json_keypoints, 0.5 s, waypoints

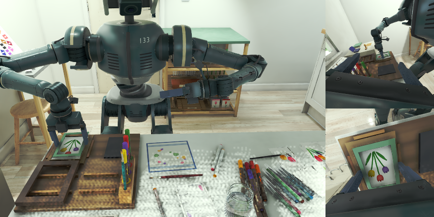R 318 -220 49, -6 5 -100, 0 100 5, 99. L 313 128 236, 0 -99 -15, -89 7 -45, 110. Base. Camera 1084 92 601, -88 4 -48, 4 100 0
{"right": {"points": [324.5, -226.2, 169.1, 317.6, -279.7, 46.5, 317.7, -160.6, 52.5]}, "left": {"points": [313.1, 247.0, 253.7, 255.2, 132.8, 206.6, 370.6, 123.8, 265.7]}, "base": [0.0, 0.0, 0.000]}

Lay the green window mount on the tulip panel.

{"right": {"points": [328.3, -235.8, 160.4, 321.3, -287.9, 38.0, 321.5, -172.3, 43.5]}, "left": {"points": [313.4, 247.2, 253.4, 255.4, 133.0, 206.4, 370.8, 124.0, 265.4]}}
